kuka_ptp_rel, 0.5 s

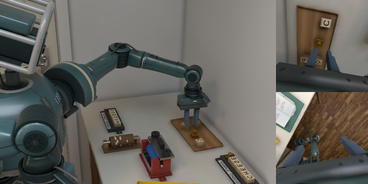R joints 151 58 -127 99 -59 103 -145, 396 -332 331, 0 0 -100, 0 -100 0, 110. L joints 38 94 -48 85 94 -80 -58, 348 601 65, 1 -1 -100, -77 -64 0, 26. Torso joints 338. Base. Camera 744 -711 830, -39 82 -42, 90 43 0

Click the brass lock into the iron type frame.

L: PTP_REL {A1 0.73, A2 -4.50, A3 1.41, A4 -3.44, A5 -3.31, A6 -1.74, A7 -0.08}
